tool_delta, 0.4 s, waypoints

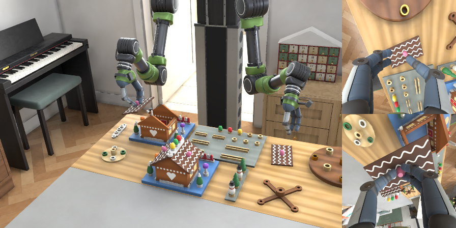R -197 725 1462, 29 94 -15, 70 -11 70, 8, tips 0 -12 145, 12 12 147, -12 13 147. L 441 836 1352, 5 98 -20, -65 -12 -75, 30, tips 0 24 145, 12 -23 146, -12 -24 147. Base. Camera 951, -3 48 88, 100 7 0

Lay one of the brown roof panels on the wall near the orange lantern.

R568566527490479498492t500509496i500492497m500492497 L501500500500500501501t500500500i500501500m500500500 B500500500
